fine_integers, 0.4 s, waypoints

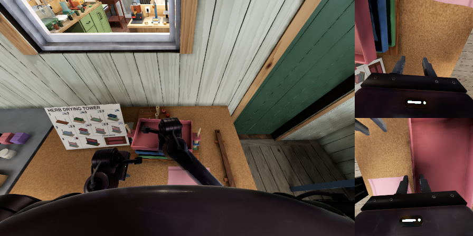R 349 85 222, 3 26 -97, 100 -5 2, 30. L 255 241 176, 6 0 -100, -100 0 -6, 46. Base. Head 0 54. Camera 124 8 787, 58 0 -81, 0 -100 1
34896,8530,22220,-21441,-20415,-3017,2962,25453,24080,17621,-21958,21899,-648,4622,0,0,0,-13,9509

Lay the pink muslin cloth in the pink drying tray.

33554,4895,23522,-21687,-20878,-2720,2962,25448,24073,17619,-21947,21885,-644,4825,-18,0,0,-11,9508
